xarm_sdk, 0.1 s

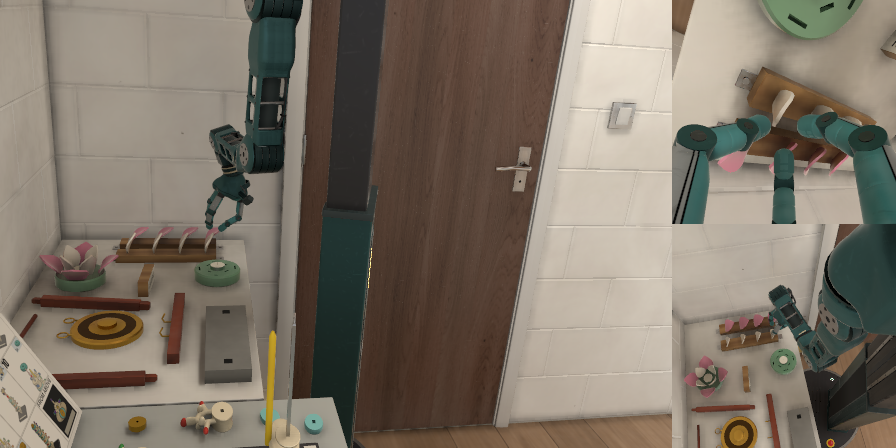R 272 -236 107, 37 11 -92, 89 26 38, 28, tips 0 -22 153, 19 11 152, -19 11 153. Base. Camera -198 1366 699, 8 -94 -33, -99 -11 7
arm.set_servo_cartesian([271.8, -236.2, 107.1, 157.5, -0.3, 106.6])
arm.set_gripper_position(159)
arm.move_thumb(0.0, -22.1, 152.5)
arm.move_index(19.1, 11.0, 152.2)
arm.move_middle(-19.3, 11.1, 152.6)
base.move(0.0, 0.0, 0.0)

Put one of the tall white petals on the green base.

arm.set_servo_cartesian([277.4, -233.7, 87.9, 157.5, -0.3, 106.6])
arm.set_gripper_position(160)
arm.move_thumb(0.0, -22.0, 152.5)
arm.move_index(19.0, 11.1, 152.2)
arm.move_middle(-19.5, 11.2, 152.1)
